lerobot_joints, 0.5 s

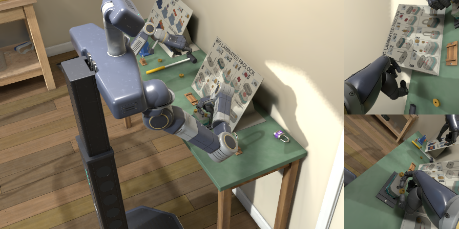R joints 16 50 -75 78 73 -65 -45, 428 74 57, 0 0 -100, -9 100 0, 7, tips 12 32 106, 24 63 109, 6 45 70, -10 42 62, -22 40 56. L joints 81 39 -47 93 72 -76 -75, 496 426 183, 49 13 -86, -64 73 -25, 14, tips 17 -26 106, 17 -68 108, 7 -43 74, -10 -40 66, -22 -39 59. Torso joints 660. Base. Camera -298 -1254 1346, 30 71 -64, 90 -42 -5
{"right_j1.pos": 16.3, "right_j2.pos": 50.1, "right_j3.pos": -75.2, "right_j4.pos": 77.9, "right_j5.pos": 73.4, "right_j6.pos": -65.4, "right_j7.pos": -45.2, "right_grip.pos": 7, "right_thumb_x.pos": 11.6, "right_thumb_y.pos": 31.7, "right_thumb_z.pos": 105.8, "right_index_x.pos": 24.3, "right_index_y.pos": 62.5, "right_index_z.pos": 108.6, "right_middle_x.pos": 6.3, "right_middle_y.pos": 45.0, "right_middle_z.pos": 69.9, "right_ring_x.pos": -9.8, "right_ring_y.pos": 42.1, "right_ring_z.pos": 61.9, "right_little_x.pos": -21.9, "right_little_y.pos": 40.1, "right_little_z.pos": 55.9, "left_j1.pos": 81.4, "left_j2.pos": 38.6, "left_j3.pos": -46.9, "left_j4.pos": 92.5, "left_j5.pos": 72.4, "left_j6.pos": -76.1, "left_j7.pos": -75.2, "left_grip.pos": 15, "left_thumb_x.pos": 17.1, "left_thumb_y.pos": -26.2, "left_thumb_z.pos": 106.4, "left_index_x.pos": 17.1, "left_index_y.pos": -68.0, "left_index_z.pos": 107.7, "left_middle_x.pos": 6.6, "left_middle_y.pos": -43.2, "left_middle_z.pos": 73.7, "left_ring_x.pos": -9.7, "left_ring_y.pos": -40.4, "left_ring_z.pos": 65.6, "left_little_x.pos": -21.5, "left_little_y.pos": -39.3, "left_little_z.pos": 59.2, "t1.pos": 660.5, "forward.pos": 0.0, "left.pos": 0.0, "turn_left.pos": 0.0}

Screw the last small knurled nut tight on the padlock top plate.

{"right_j1.pos": 16.2, "right_j2.pos": 50.1, "right_j3.pos": -75.2, "right_j4.pos": 77.9, "right_j5.pos": 73.4, "right_j6.pos": -65.4, "right_j7.pos": -45.2, "right_grip.pos": 0, "right_thumb_x.pos": 13.8, "right_thumb_y.pos": 42.8, "right_thumb_z.pos": 104.0, "right_index_x.pos": 22.6, "right_index_y.pos": 49.6, "right_index_z.pos": 105.4, "right_middle_x.pos": 6.2, "right_middle_y.pos": 45.0, "right_middle_z.pos": 70.0, "right_ring_x.pos": -9.8, "right_ring_y.pos": 42.0, "right_ring_z.pos": 61.5, "right_little_x.pos": -21.6, "right_little_y.pos": 40.1, "right_little_z.pos": 55.6, "left_j1.pos": 81.4, "left_j2.pos": 38.6, "left_j3.pos": -46.9, "left_j4.pos": 92.4, "left_j5.pos": 72.4, "left_j6.pos": -76.1, "left_j7.pos": -75.3, "left_grip.pos": 15, "left_thumb_x.pos": 17.4, "left_thumb_y.pos": -26.3, "left_thumb_z.pos": 106.4, "left_index_x.pos": 16.9, "left_index_y.pos": -68.0, "left_index_z.pos": 107.6, "left_middle_x.pos": 6.6, "left_middle_y.pos": -43.9, "left_middle_z.pos": 73.0, "left_ring_x.pos": -9.8, "left_ring_y.pos": -40.4, "left_ring_z.pos": 65.7, "left_little_x.pos": -21.4, "left_little_y.pos": -39.5, "left_little_z.pos": 58.6, "t1.pos": 660.5, "forward.pos": -0.2, "left.pos": 0.2, "turn_left.pos": 0.0}
